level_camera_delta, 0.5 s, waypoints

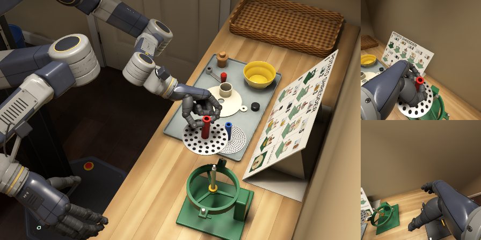R -209 777 433, 56 74 37, 55 0 -84, 96, tips 15 -12 123, 21 106 124, 4 106 125, -13 107 122, -28 104 102. L 49 899 721, 36 65 -67, -88 0 -47, 7, tips 18 -31 107, 18 -61 108, 6 -45 63, -10 -42 56, -22 -42 51. Base. Camera 1997, -2 77 64, 100 3 0

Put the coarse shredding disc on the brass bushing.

R500501499 L519488412499506500493t500494497i502508496m500500500r500500500l500500500 B500500500
